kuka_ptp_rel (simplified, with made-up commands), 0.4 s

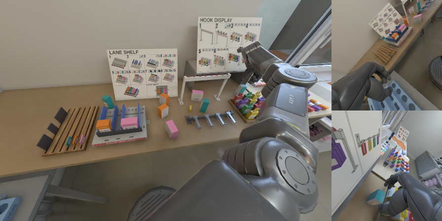R joints 110 80 -110 40 58 -82 79, 278 -856 118, 0 0 -100, -46 -89 0, 51, tips 15 14 125, 24 79 125, 7 80 126, -10 40 66, -22 39 59. L joints 79 107 -58 119 122 -71 -31, 303 398 208, 0 0 -100, -70 71 0, 16, tips 14 -31 124, 24 -62 125, 6 -62 125, -10 -40 66, -22 -39 60. Torso joints 270. Base. Head -36 45. Camera 84 -49 509, 53 -41 -74, -58 -81 3

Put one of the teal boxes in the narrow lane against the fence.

R: PTP_REL {A1 -5.59, A2 -0.52, A3 -0.27, A4 -1.16, A5 3.81, A6 3.47, A7 2.29}
R: GRIP(47.8)
R: SET_thumb({thumb_x -0.1, thumb_y 3.2, thumb_z 0.0})
R: SET_index({index_x 0.2, index_y -3.4, index_z 0.0})
R: SET_middle({middle_x 0.0, middle_y -3.0, middle_z 0.0})
L: GRIP(16.1)
